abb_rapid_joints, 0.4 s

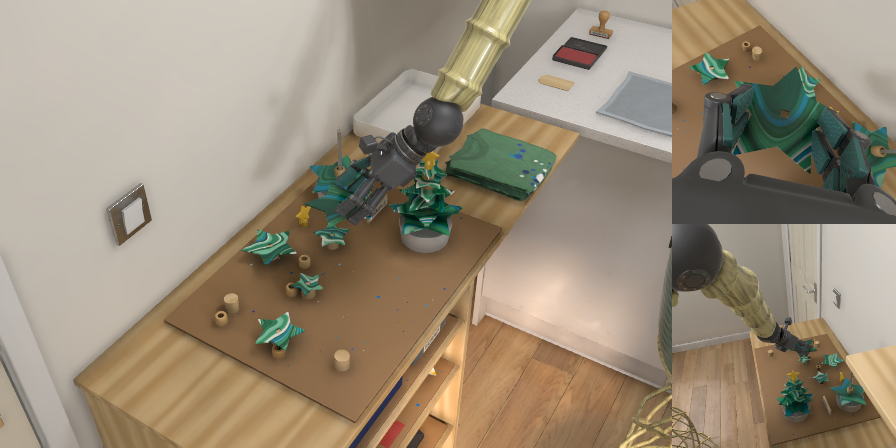R joints 127 12 35 116 33 26 114, 756 59 205, 58 36 -73, 54 -84 0, 76. Torso joints 804. Camera 98 1034 1151, 44 -62 -65, -83 -56 -3
MoveAbsJ [127.4,12.3,34.8,116.1,32.7,26.0,114.0], vmax, fine, tool0;
g_MoveTo 76.2;
Set_torso [804.0];

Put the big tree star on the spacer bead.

MoveAbsJ [129.6,18.1,28.9,111.4,30.7,14.1,107.5], vmax, fine, tool0;
g_MoveTo 71.5;
